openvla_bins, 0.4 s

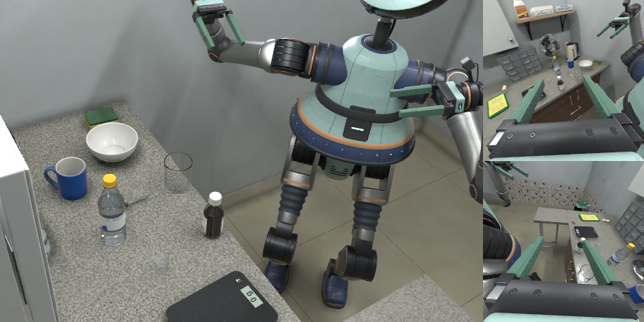R -41 -315 1482, 40 85 -35, -87 22 -45, 80. L 374 -137 1314, -99 11 5, -3 -61 79, 80. Camera 1135, 10 -74 -66

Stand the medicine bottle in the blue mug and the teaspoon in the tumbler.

128 135 126 131 130 131 185 128 128 128 128 128 128 255
